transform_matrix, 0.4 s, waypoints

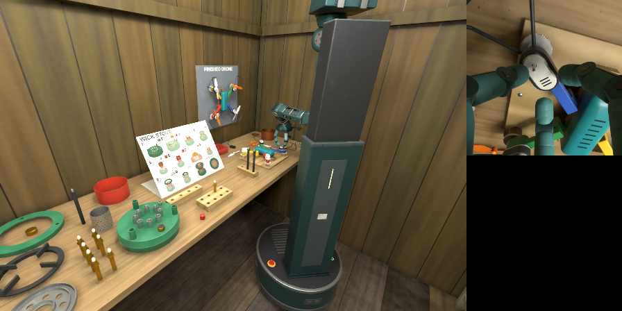R 296 74 875, 0 0 -100, -49 87 0, 32, tips 0 -25 152, 20 12 152, -21 12 152. Base. Camera -951 520 1352, 91 -9 -40, -9 -100 1
matrix: -0.871 -0.491 0.004 0.296 -0.491 0.871 0.001 0.074 -0.004 -0.001 -1.000 0.875; gripper: 0.032; thumb: 0.000 -0.025 0.152; index: 0.020 0.012 0.152; middle: -0.021 0.012 0.152
base: 0.000 0.000 0.000

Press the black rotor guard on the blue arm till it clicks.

matrix: -0.871 -0.491 0.003 0.298 -0.491 0.871 0.001 0.072 -0.003 -0.001 -1.000 0.872; gripper: 0.036; thumb: 0.000 -0.026 0.152; index: 0.023 0.013 0.153; middle: -0.023 0.013 0.153
